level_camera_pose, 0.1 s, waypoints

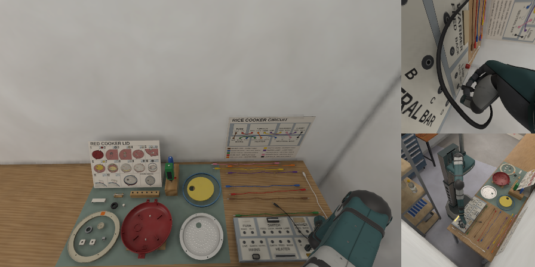R 643 978 378, 78 62 -5, 6 0 100, 0, tips 17 35 107, 18 56 109, 7 45 63. Base. Camera 1026, 0 66 75, 100 0 0
R661744344578562495506500600000t500500500i500500500m500500500 B500500500

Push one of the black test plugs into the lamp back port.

R660746344576564495507500600000t503521486i505480485
